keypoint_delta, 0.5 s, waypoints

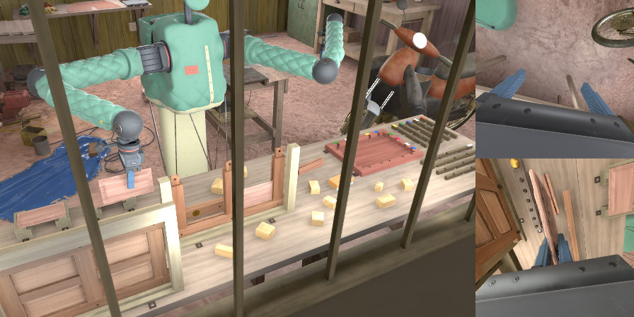R -352 764 1060, -11 99 -5, -43 0 90, 13. L 517 755 2230, 0 100 0, 86 0 51, 110. Base. Camera 1038, 0 54 84, 100 0 0

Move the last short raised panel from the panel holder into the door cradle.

R664430580495501512506501488 L500500500 B500500500
